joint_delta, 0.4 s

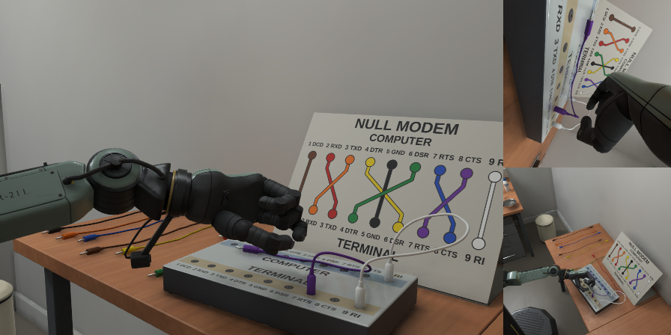R joints 70 -4 103 -45 -30 -32, 162 -574 117, -60 -74 -29, 77 -64 3, 7, tips 22 38 128, 24 75 131, 8 52 90, -13 49 80. Torso joints 695. Base. Camera -465 -399 326, 97 -17 -17, -17 -99 0

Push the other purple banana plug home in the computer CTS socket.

R497543589751292352501t500500500i500500500m500500500r500500500 B500500500
